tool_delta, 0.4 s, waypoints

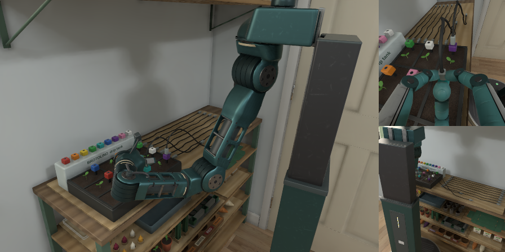R -144 506 805, 26 48 84, 67 54 -51, 16, tips 0 -12 154, 13 7 150, 19 -11 99. Base. Camera 1476, 1 41 91, 100 -3 0

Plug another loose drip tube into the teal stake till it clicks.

R500500501500500500516t500485496i510506502m495503522 B500500500
